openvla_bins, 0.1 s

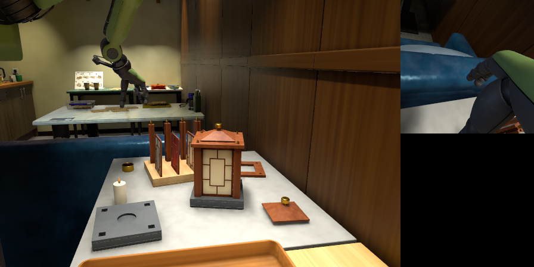R -258 -118 1088, 0 97 25, 51 -21 83, 96, tips 15 -12 123, 23 106 124, 6 106 125, -10 40 66. Base. Camera 402, 0 -97 -25

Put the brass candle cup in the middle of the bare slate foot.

128 129 127 127 125 127 255 128 130 128 129 124 128 129 125 128 128 128 128 128 128 128
